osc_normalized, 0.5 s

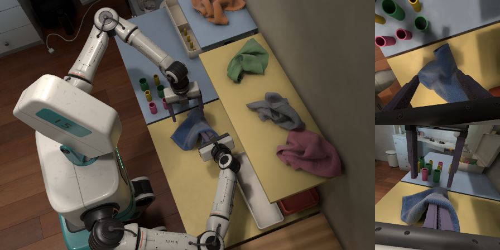R 465 121 71, -8 88 -47, 100 9 0, 4. L 432 185 104, 2 -13 -99, 99 -16 4, 102. Base. Camera 267 -600 1515, 9 46 -88, 93 -35 -9

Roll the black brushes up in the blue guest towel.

[0.000, 0.000, 0.000, 0.000, 0.000, 0.000, 1.00, 0.063, -0.010, -0.070, 0.026, 0.059, 0.482, -0.59, 0.000, 0.000, 0.000]
